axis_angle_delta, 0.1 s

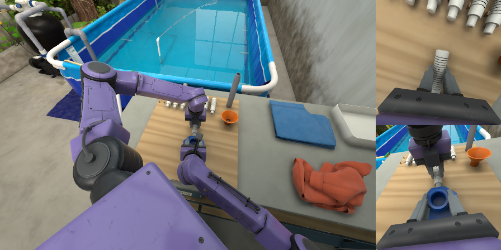R 356 293 94, 61 57 -55, 68 -73 0, 44. L 450 379 53, 8 7 -99, 68 -73 0, 26. Base. Head 47 53. Camera 101 56 678, 41 44 -80, 73 -68 0

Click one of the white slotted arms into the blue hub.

right position: 0.0 0.0 0.1; rotation: 0.70 -0.71 0.05 0.1; gripper: 3.4
left position: 0.0 0.0 -0.1; rotation: -0.23 -0.73 -0.64 0.1; gripper: 0.0
base: 0.0 0.0 0.0
head: -0.1 -0.1
